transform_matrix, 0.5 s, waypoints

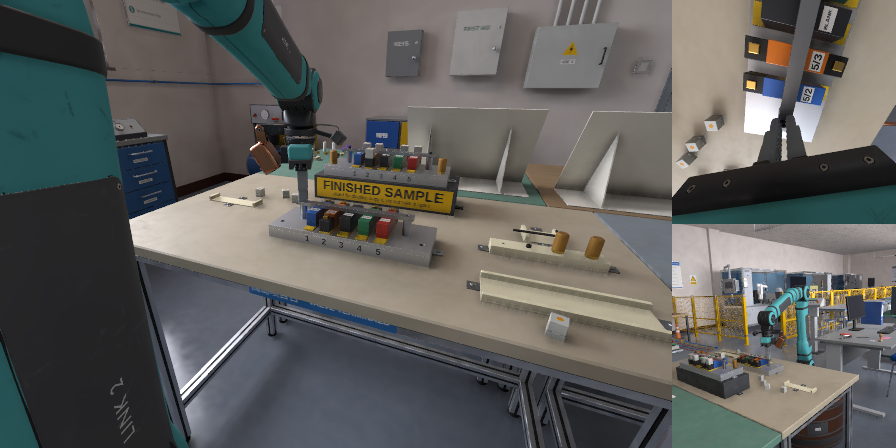R 625 140 887, 0 0 -100, -91 -41 0, 8. Base. Camera 24 -192 1107, 85 35 -39, 38 -92 1
matrix: 0.407 -0.913 -0.002 0.625 -0.913 -0.407 -0.002 0.140 0.001 0.002 -1.000 0.887; gripper: 0.008
base: 0.000 0.000 0.000

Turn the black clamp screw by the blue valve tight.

matrix: -0.711 -0.703 -0.005 0.625 -0.703 0.711 0.002 0.140 0.002 0.005 -1.000 0.887; gripper: 0.000
